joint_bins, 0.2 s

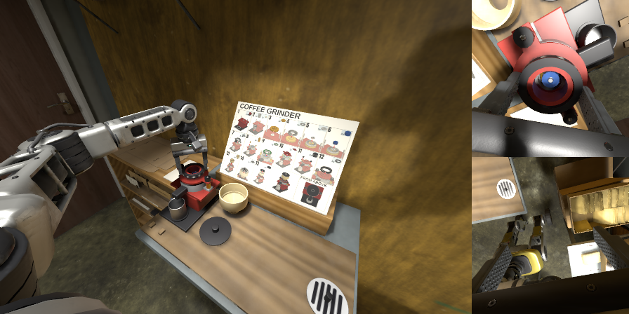R joints 169 48 -126 94 -40 115 -139, 301 -278 541, 0 0 -100, 0 -100 0, 110. L joints 72 64 -69 79 81 -93 -118, 475 433 173, 0 0 -100, -74 67 0, 77. Torso joints 474. Base. Camera 117 45 548, 72 43 -54, 51 -86 0

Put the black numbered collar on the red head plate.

128 128 128 128 128 128 128 255 126 128 128 128 128 130 128 156 128 128 128 128
